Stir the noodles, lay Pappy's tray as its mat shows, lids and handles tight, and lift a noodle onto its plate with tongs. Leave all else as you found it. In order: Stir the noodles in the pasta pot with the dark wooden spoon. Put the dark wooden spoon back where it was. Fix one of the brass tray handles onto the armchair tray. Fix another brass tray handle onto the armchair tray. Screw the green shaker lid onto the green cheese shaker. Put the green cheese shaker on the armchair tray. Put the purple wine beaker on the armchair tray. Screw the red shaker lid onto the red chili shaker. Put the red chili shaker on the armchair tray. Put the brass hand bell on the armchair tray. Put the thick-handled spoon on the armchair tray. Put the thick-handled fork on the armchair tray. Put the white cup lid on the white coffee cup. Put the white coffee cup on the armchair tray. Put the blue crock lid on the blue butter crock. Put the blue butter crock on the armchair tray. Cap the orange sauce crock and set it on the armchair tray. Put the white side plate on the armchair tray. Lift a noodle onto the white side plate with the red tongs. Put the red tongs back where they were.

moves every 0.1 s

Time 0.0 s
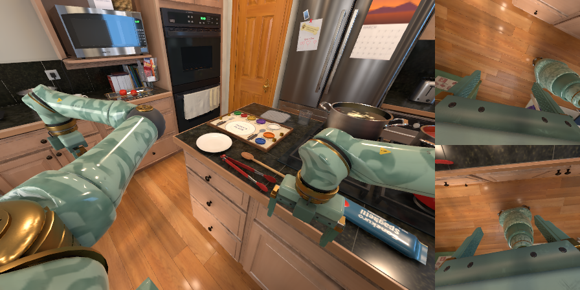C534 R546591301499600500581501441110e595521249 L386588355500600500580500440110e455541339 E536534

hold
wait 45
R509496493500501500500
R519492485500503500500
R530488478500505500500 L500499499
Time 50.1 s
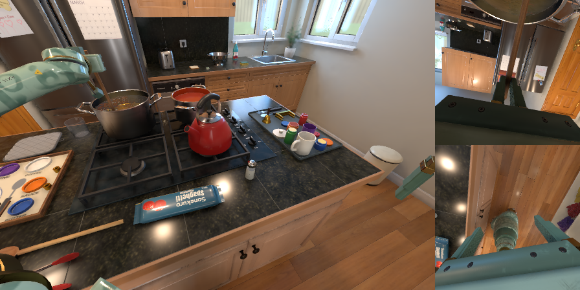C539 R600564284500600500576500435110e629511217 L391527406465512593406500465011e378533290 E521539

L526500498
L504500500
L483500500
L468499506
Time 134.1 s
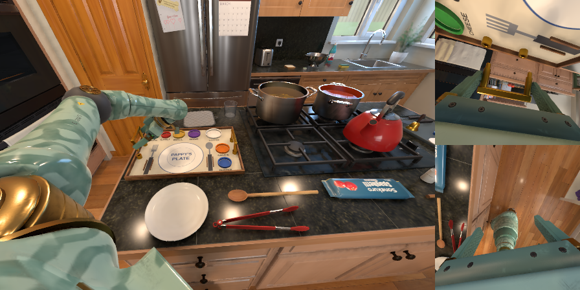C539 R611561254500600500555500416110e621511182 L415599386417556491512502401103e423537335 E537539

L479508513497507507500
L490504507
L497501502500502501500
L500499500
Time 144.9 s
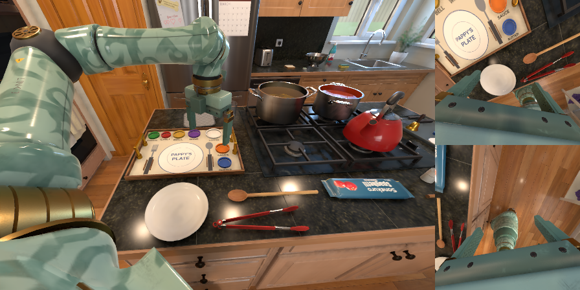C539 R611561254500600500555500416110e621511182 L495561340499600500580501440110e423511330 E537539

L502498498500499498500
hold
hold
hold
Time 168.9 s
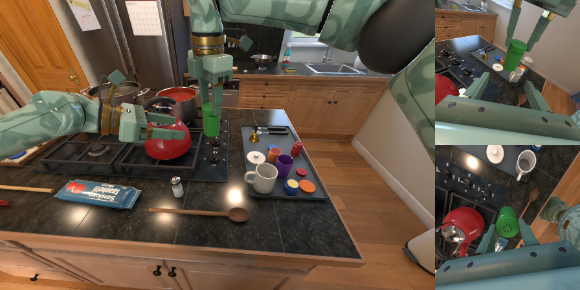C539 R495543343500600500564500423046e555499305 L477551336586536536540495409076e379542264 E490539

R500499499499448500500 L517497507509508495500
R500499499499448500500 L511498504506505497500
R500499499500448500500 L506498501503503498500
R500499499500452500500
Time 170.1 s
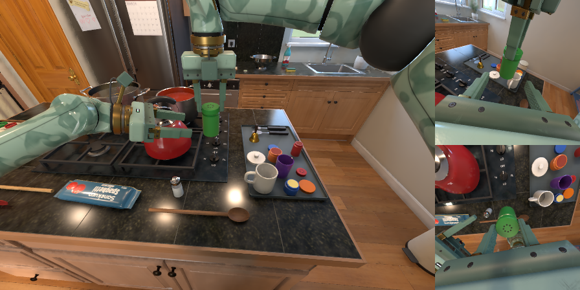C539 R495543343500600500600500506046e555498304 L481550338590529532534500406076e383549268 E490539

hold
hold
hold
L500500500
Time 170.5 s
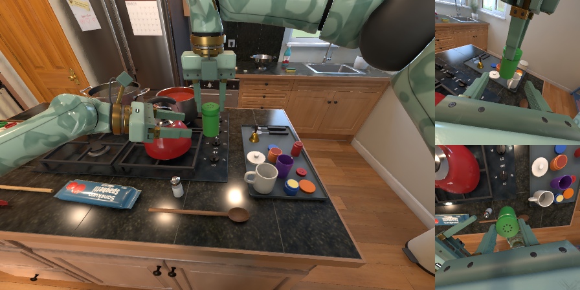C539 R494543342500600500600500506046e555498304 L481550338590529532534500406076e383549267 E490539

L504501501
L512504503
L521506505
L526508507
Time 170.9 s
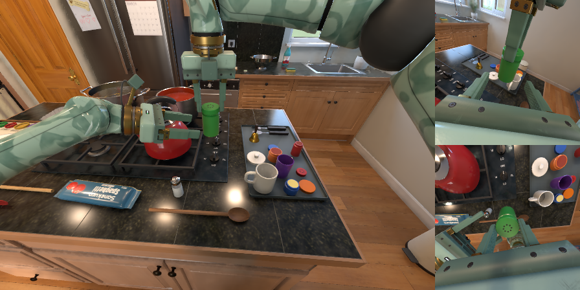C539 R494543342500600500600500506046e555497304 L487552339590529532534500406076e386550270 E490539

L527508508
L526508508
L522506507e516497513
L517505505
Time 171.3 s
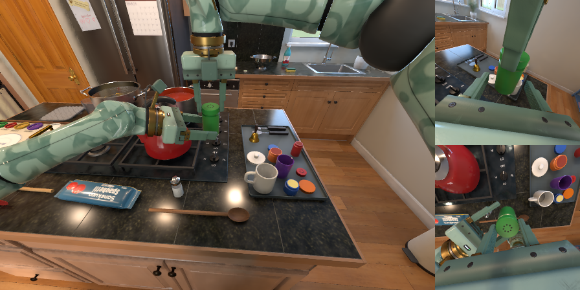C539 R494543343500600500600500506046e555498304 L497556343590529532534500406076e393550276 E490539

L511503503
L505502501
L501500500
hold
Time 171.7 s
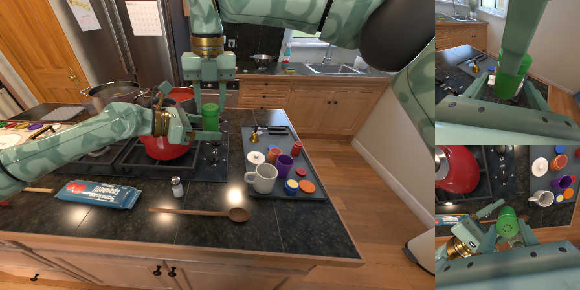C539 R494543343500600500600500506046e555498304 L499557344590529532534500406076e395550278 E490539

L500500499500500501460
L500499499500500501460
L500499500500500500460
L501499499500500500460
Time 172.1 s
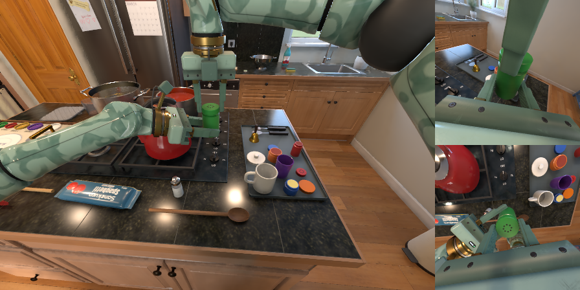C539 R495543343500600500600500506046e555498304 L499557344590530532534500406044e395550278 E490539

R500499499 L500499499500500500490
L500499499500500500490
L500499499500500500490
hold
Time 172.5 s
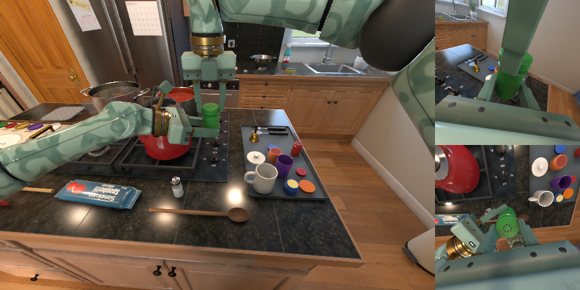C539 R494543342500600500600500506046e555498304 L499557344590530532534500406044e395550278 E490539

hold
hold
hold
R500501499
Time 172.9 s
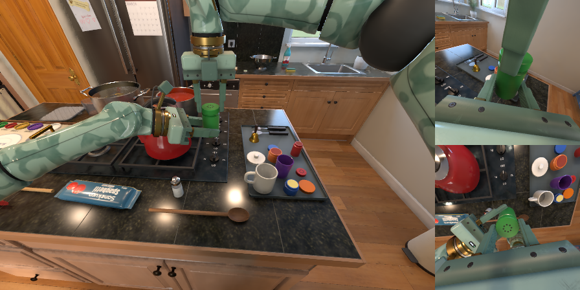C539 R494543342500600500600500506046e555498304 L499557344590530532534500406044e395550278 E490539

R500502499500504500500
R500502499501522500500 L501499500
R500501500501543500500
R500501499500553500500e501505503
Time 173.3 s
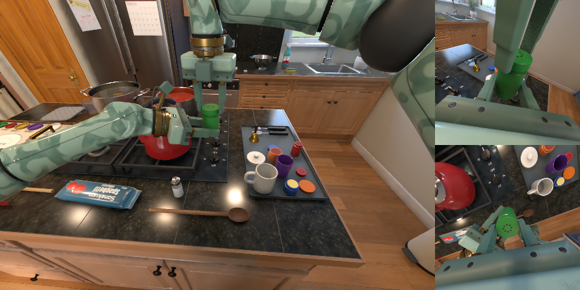C539 R495544343500600500594500467046e555498304 L499557344590530532534500406044e395550278 E490539

R500500499500555500500
R500501499501556501500 L500498499500500499500
R500501499501556501500
R500500499501556501500
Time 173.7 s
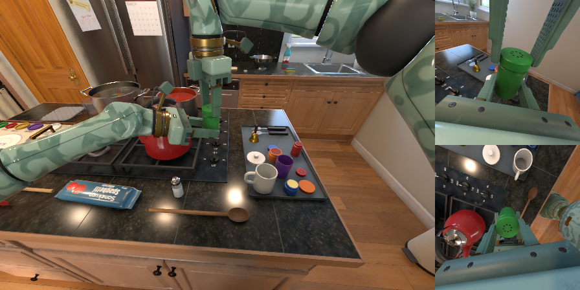C539 R495544342500600499541499409046e555499305 L499557344590530532534501406044e395550278 E490539

R500500500501556501500
R500501500501555500500
R500501500502555500500
R500501500502555500500
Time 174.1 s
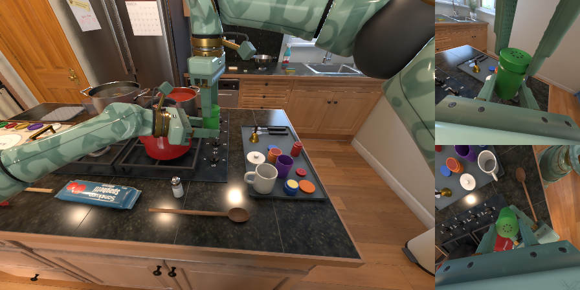C539 R495544342500600499474499404046e556500305 L499557344590529532534501406044e395550278 E490539

R500500500502556500500
R500500500501556499500e501506502
R500501499501556499500
R500501499501555499500
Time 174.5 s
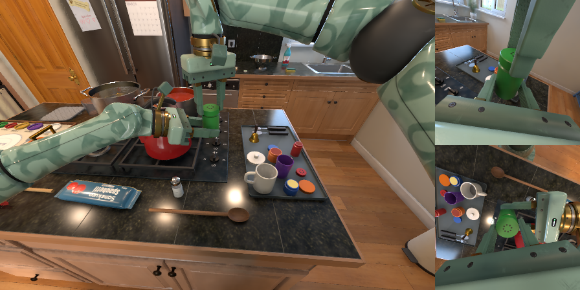C539 R494544342500600499408499461046e556502306 L499557344590529532534500406044e395551278 E490539

R501500499501555499500
R501500499501556500500
R501500499501556500500
R500500499500555499500
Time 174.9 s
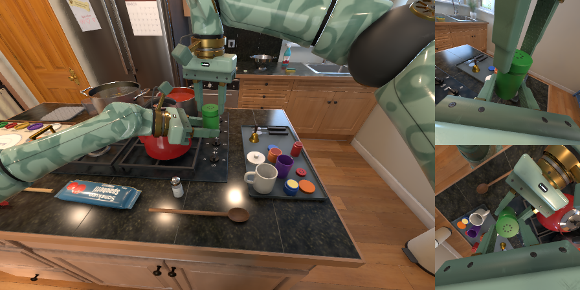C539 R495544343500600500408500539046e556504307 L499557344590529532534500406044e395550278 E490539

R500500499500555499500
R499500499500555500500
R500500499500551500500
R500500499500533500500
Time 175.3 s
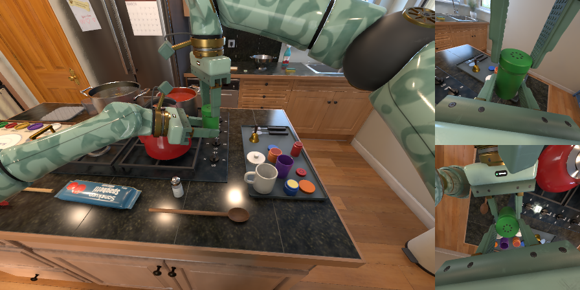C539 R495544343500600500459500591046e556505308 L499557344590529532534500406044e395550278 E490539

R500500499500513500500
hold
hold
R500500499501518500500
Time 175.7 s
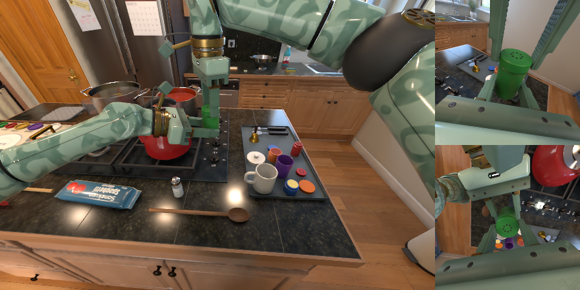C539 R495544343500600500466500594046e556506308 L499557344590529532534500406044e395550278 E490539

R500500499501537500500e499508504
R500500499501545500500
R500500500501545501500
R500500500501546501500
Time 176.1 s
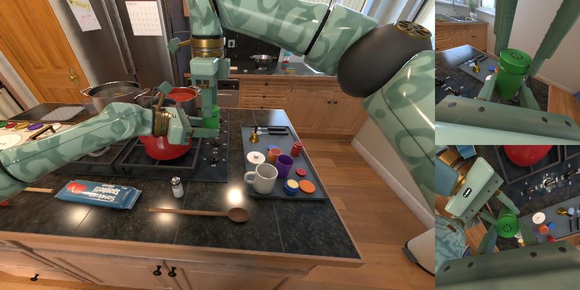C539 R495544342500600500521500598046e556508309 L499557344590529532534501406044e395550278 E490539

R500500499501546500500
R500499499501546500500
R499500500501543500500
R500500500501527500500
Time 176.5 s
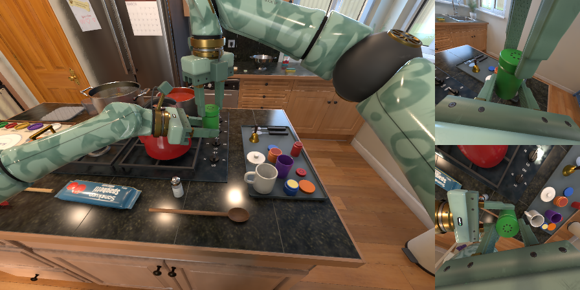C539 R494544342500600500579500561046e556511310 L499557344590529532533500406044e395551278 E490539

R500500500500511500500
hold
hold
R500500499501501500512
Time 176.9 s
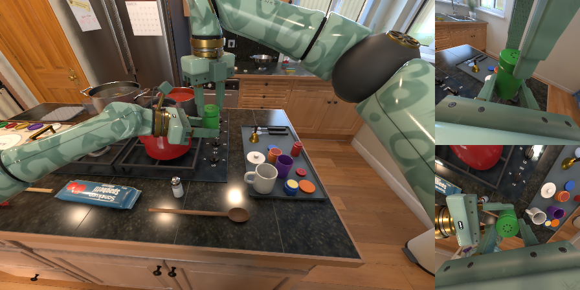C539 R495544342500600499581500558049e555511310 L499557344590529532533500406044e395551278 E490539

hold
hold
R500499500
R500498500500497500500
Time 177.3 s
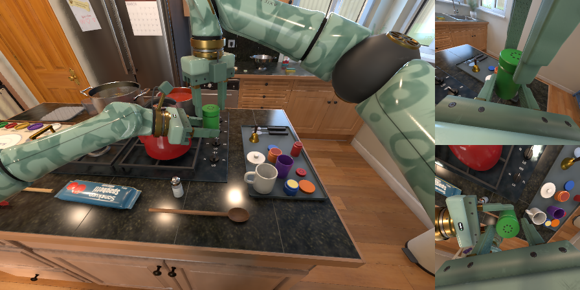C539 R494544343500600500582500558058e556511310 L499557344590530532534500406044e395550278 E490539

R500499499500482500500
R500499499500464500500
R501499499500454500500
R500499499500452500500
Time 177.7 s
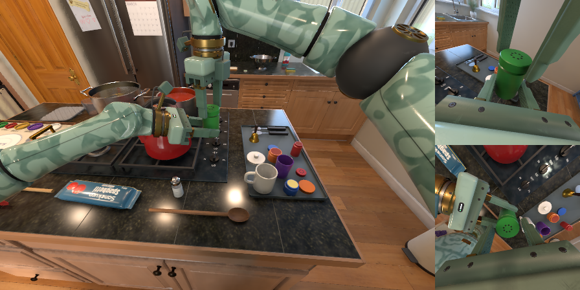C539 R495544343500600500543500590058e556509310 L499557344590530532534500406044e395550278 E490539

R500500499500452500500
R500499499500452500500
R500499499500452500500
R500499500500454500500
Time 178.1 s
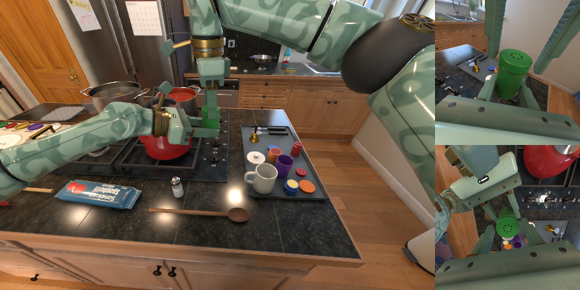C539 R494544343500600500483500599058e556507309 L499557344590530532534500406044e395550278 E490539

R500499500500469500500
hold
R500500499500498500500
R501500499500500500460
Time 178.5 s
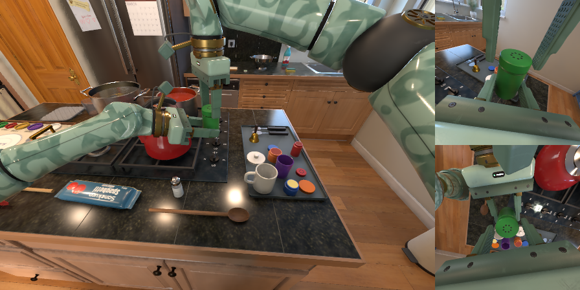C539 R494544343500600500457500590058e556506308 L499557344590530532534500406044e395550278 E490539

R501499499500500500460
R500499499500501500460
R500499499500501500490
R500499499500500500490
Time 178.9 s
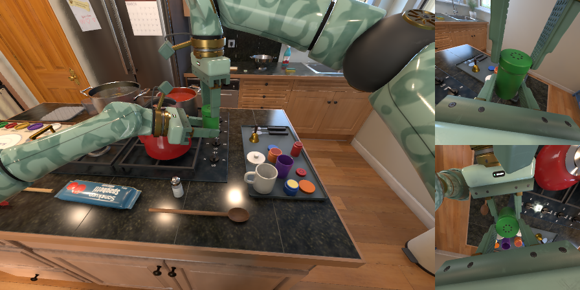C539 R495544343500600500457500590046e556506308 L499557344590530532533500406044e395550278 E490539

R500499499500500500490
hold
hold
hold
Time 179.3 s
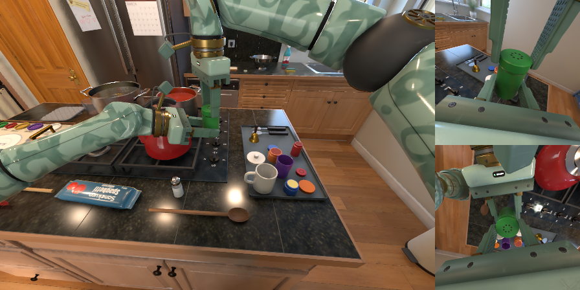C539 R495544343500600500457500590046e556506308 L499557344590530532534500406044e395550278 E490539

hold
hold
R500501499
R500502499500503500500
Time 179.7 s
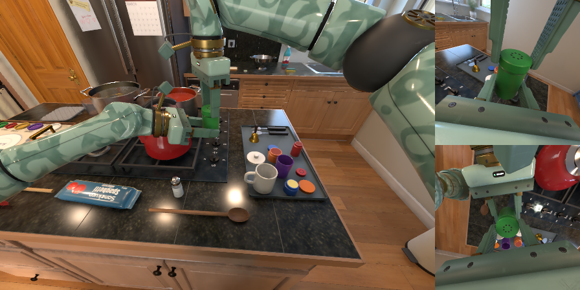C539 R495544343500600500457500590046e556506308 L499557344590530532534500406044e395550278 E490539

R500501499500517500500
R500501500500532500500
R500501500500541500500
R500500500500540500500
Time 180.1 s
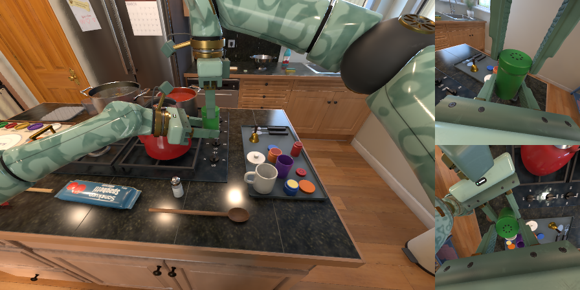C539 R494544342500600500490500600046e556507309 L499557343591530530531500405045e396551278 E490539

R501500501501529500500
hold
hold
hold
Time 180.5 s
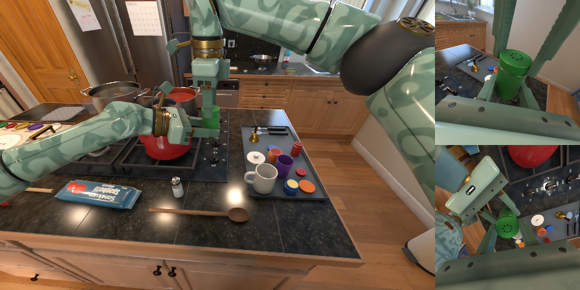C539 R494544342500600500514500599046e556508309 L500557344590530531532500405044e396551278 E490539

L499499500501498500526
hold
hold
L500498500500499500500
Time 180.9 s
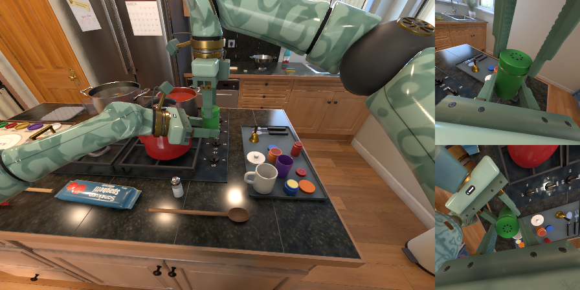C539 R494544342500600500514500599046e556508309 L500557344590530531533500406044e396551278 E490539

hold
hold
R500500499
L499500499
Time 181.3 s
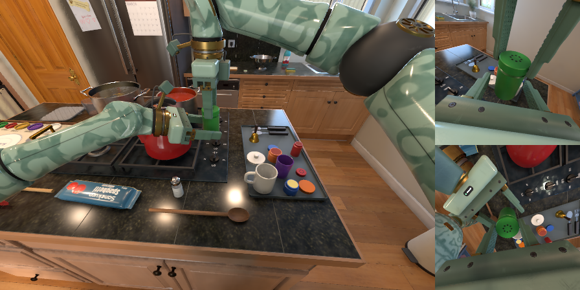C539 R495545343500600500516500599046e556508309 L500557344590530532533500406070e396550278 E490539

hold
hold
hold
hold
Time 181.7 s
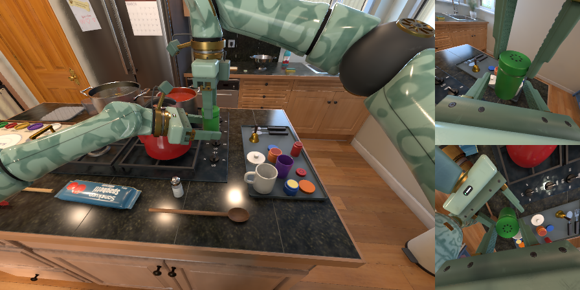C539 R495545343500600500515500599046e556508309 L499557344590530532534500406070e395550278 E490539

hold
hold
hold
hold
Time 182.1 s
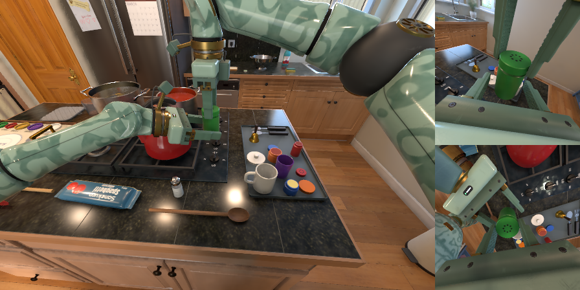C539 R495545343500600500515500599046e556508309 L499557344590530532534500406070e395550278 E490539

hold
hold
hold
hold
